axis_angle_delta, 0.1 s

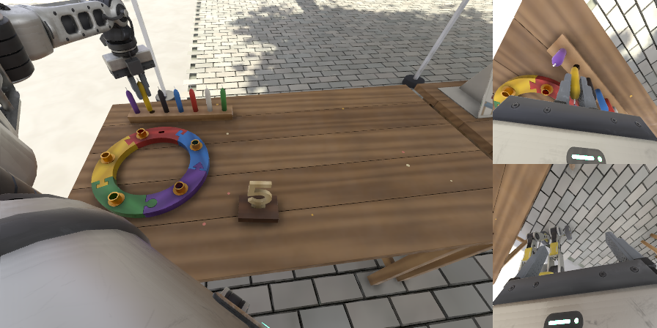R 306 -352 286, 0 0 -100, 0 -100 0, 110. L 437 610 97, 0 0 -100, 94 -34 0, 16. Base. Head 31 50. Camera 106 40 456, 55 33 -77, 52 -85 0

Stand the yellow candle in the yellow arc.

right position: 0.0 0.0 0.0
left position: -3.6 -0.9 2.0; rotation: -0.81 0.20 0.55 0.1; gripper: 0.0
base: 0.0 0.0 0.0
